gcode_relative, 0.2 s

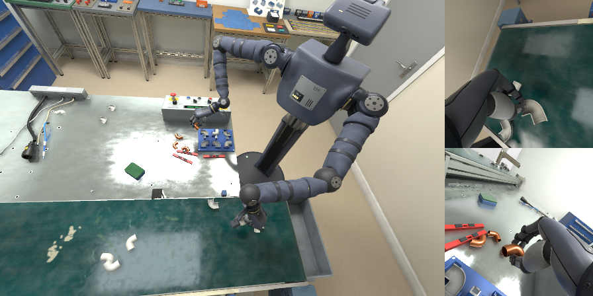R 393 -419 127, 39 -12 -91, 79 -47 40, 16, tips 15 30 124, 24 61 126, 6 61 125, -10 41 60, -22 40 55. L 624 165 196, 1 -22 -97, 13 -97 22, 0, tips 15 -40 124, 17 -52 126, 6 -43 69, -10 -41 61, -22 -40 56. Base. Camera 897 132 1011, -47 -30 -83, -68 72 13

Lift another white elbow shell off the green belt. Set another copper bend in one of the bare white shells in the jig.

T1 G91 G1 X-43.5 Y35.9 Z-13.0 A0.0 B5.7 C7.9 S1.5
